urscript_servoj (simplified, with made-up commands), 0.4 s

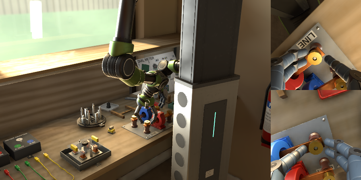R joints -22 -12 88 38 -66 98, 338 -57 72, 0 -5 -100, 1 -100 5, 35, tips 0 -27 145, 12 26 147, -12 26 147. L joints -64 -24 96 -31 -94 -54, 199 96 72, -3 -4 -100, 52 85 -5, 35, tips 0 26 146, 12 -25 146, -12 -25 147. Torso joints 834. Base. Camera -910 766 702, 83 -45 -33, -48 -88 -1
right: servoj([-0.3870, -0.2135, 1.5298, 0.6604, -1.1444, 1.7146])
right: rq_move(184)
right: set_thumb([0.000, -0.027, 0.145])
right: set_index([0.012, 0.026, 0.147])
right: set_middle([-0.012, 0.026, 0.147])
left: servoj([-1.1098, -0.4175, 1.6805, -0.5384, -1.6407, -0.9401])
left: rq_move(185)
left: set_thumb([0.000, 0.026, 0.146])
left: set_index([0.012, -0.025, 0.146])
left: set_middle([-0.012, -0.025, 0.147])
set_torso([0.834])
set_base([0.000, 0.000, 0.0000])

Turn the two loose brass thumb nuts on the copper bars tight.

right: servoj([-0.3871, -0.2125, 1.5279, 0.6597, -1.1390, 1.7219])
right: rq_move(209)
right: set_thumb([0.000, -0.020, 0.145])
right: set_index([0.012, 0.018, 0.147])
right: set_middle([-0.012, 0.018, 0.147])
left: servoj([-1.1123, -0.4173, 1.6796, -0.5400, -1.6370, -0.9451])
left: rq_move(213)
left: set_thumb([0.000, 0.019, 0.146])
left: set_index([0.012, -0.018, 0.146])
left: set_middle([-0.012, -0.018, 0.147])
set_base([0.000, 0.000, 0.0001])
